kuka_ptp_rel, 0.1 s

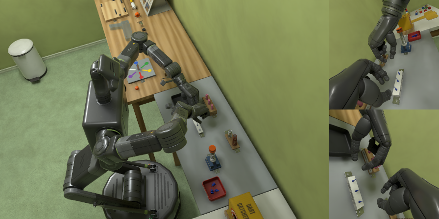R joints 125 15 -124 115 -128 38 -108, 456 44 106, 21 -5 -98, 62 78 10, 5, tips 15 33 124, 16 61 126, 6 43 74, -10 40 66, -22 39 60. L joints 78 71 -83 129 77 -32 18, 410 140 96, 5 -35 -94, -70 66 -28, 20, tips 15 -30 124, 24 -65 126, 6 -64 125, -10 -40 66, -21 -39 60. Torso joints 229. Base. Camera 416 -1013 1466, -8 64 -76, 99 -3 -14

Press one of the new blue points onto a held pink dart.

R: PTP_REL {A1 -2.42, A2 -0.31, A3 0.06, A4 0.16, A5 -3.03, A6 1.78, A7 -0.03}
L: PTP_REL {A1 -1.07, A2 1.98, A3 0.98, A4 -3.76, A5 10.86, A6 -1.49, A7 -11.63}
L: GRIP(20.2)
